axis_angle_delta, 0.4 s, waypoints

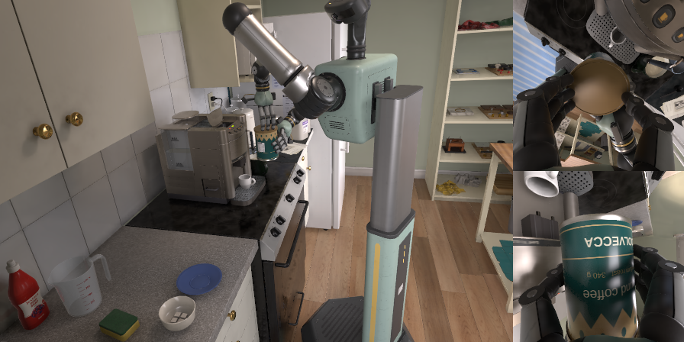R 439 70 256, 11 90 -41, -99 11 0, 92, tips 0 -55 145, 23 54 147, 0 55 146, -23 53 147. L 440 75 354, 0 1 -100, 82 -57 0, 71, tips 0 45 145, 23 -44 147, 0 -44 147, -23 -44 147. Base. Camera -551 1174 790, 64 -65 -41, -74 -67 -9

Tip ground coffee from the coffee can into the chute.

right position: 0.0 0.0 0.5; rotation: 0.98 -0.19 0.09 0.4; gripper: 7.7; thumb: 0.0 3.8 -0.5; index: 0.0 -2.3 -0.1; middle: 0.0 -2.3 -0.1; ring: 0.0 -2.4 -0.1
left position: 0.0 0.1 -1.0; rotation: 0.98 -0.21 0.00 0.2; gripper: 7.2; thumb: 0.0 0.1 -0.1; index: 0.0 0.1 0.0; middle: 0.0 0.0 0.0; ring: 0.0 0.0 0.0
base: 0.0 0.0 0.0
